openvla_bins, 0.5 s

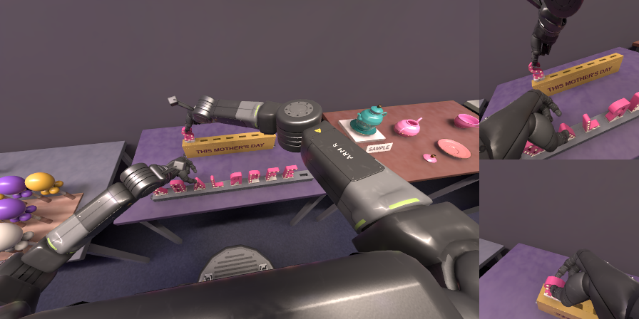R -235 -143 710, -50 56 66, -13 -80 58, 5, tips 16 32 124, 16 60 126, 7 45 63, -10 43 56, -22 42 51. L -176 62 621, 42 49 76, 15 79 -59, 17, tips 15 -24 124, 15 -69 125, 6 -43 74, -10 -40 66, -22 -39 60. Base. Head -8 52. Camera 1416, 0 -60 -80

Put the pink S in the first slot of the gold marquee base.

128 133 134 128 128 128 0 128 128 128 128 128 128 128 128 128 128 128 128 128 128 128 128 128 128 128 128 128 47 128 128 128 128 128 128 128 128 128 128 128 128 128 128 128 128 128 128 128 128
